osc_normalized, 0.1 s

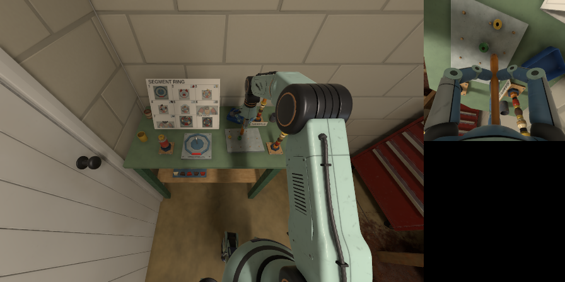R 605 136 111, 1 0 -100, 100 2 1, 9, tips 0 -12 132, 11 7 132, -11 6 132. Base. Camera 43 223 713, 57 10 -82, 18 -98 0

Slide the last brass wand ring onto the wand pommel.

[-0.001, -0.001, 0.075, 0.000, 0.000, 0.000, 1.00, 0.000, 0.000, 0.000, 0.000, 0.000, 0.000, 0.000, 0.000, 0.000, 0.000, 0.000, 0.000]
